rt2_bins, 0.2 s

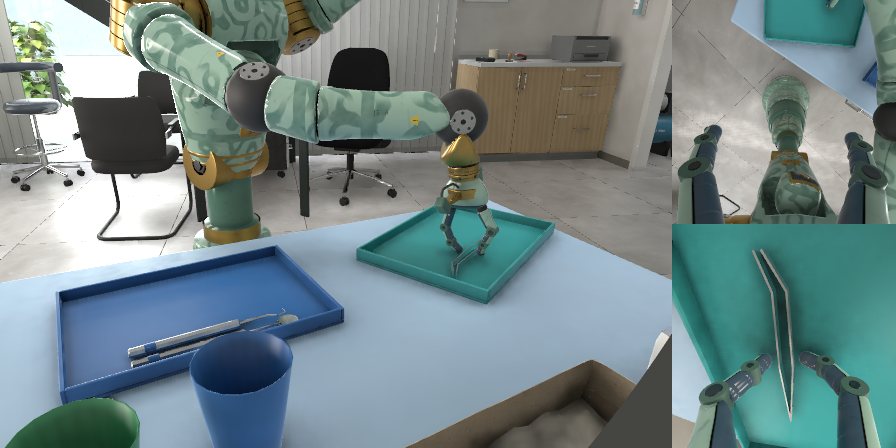R 547 -61 917, 15 8 -98, -99 2 -15, 19, tips 0 -14 97, 0 16 97. L 336 39 1241, 0 0 -100, 0 -100 0, 83, tips 0 50 96, 0 -49 97. Camera 755 -636 1185, -56 74 -37, 80 60 1

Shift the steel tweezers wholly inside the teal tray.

0 127 128 135 128 128 128 192 128 128 128 128 128 128 128 128 128 128 128 128 0 128 128 128 128 128 128
